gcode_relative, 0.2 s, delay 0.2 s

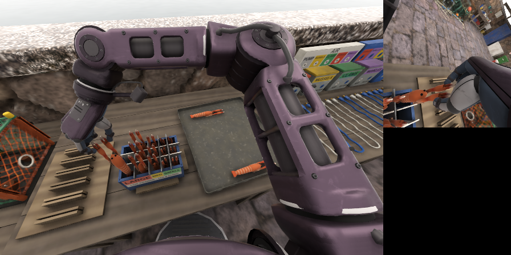R 300 212 260, 7 15 -99, -84 55 2, 17, tips 14 19 105, 12 60 105, 5 38 54, -9 36 48, -18 35 43. Base. Head -1 50. Camera 128 -2 521, 64 -2 -77, -3 -100 0

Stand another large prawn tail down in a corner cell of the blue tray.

G91 G1 X-0.4 Y0.2 Z-27.5 A0.1 B-0.1 C0.0 S2.1
